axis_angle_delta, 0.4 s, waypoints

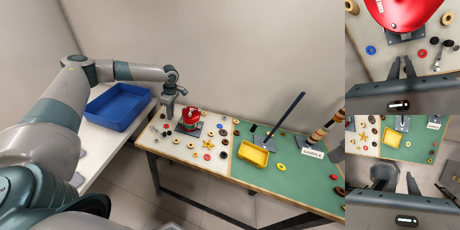R 435 -246 1048, 0 0 -100, 8 -100 0, 29. L 629 296 794, 0 0 -100, -100 0 0, 18. Base. Camera 130 37 1319, 66 33 -68, 44 -90 0

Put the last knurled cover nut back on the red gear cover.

right position: 0.0 0.0 0.0
left position: 0.0 0.0 1.8; rotation: -0.08 -0.99 0.12 0.1; gripper: 0.0
base: 0.0 0.0 0.0
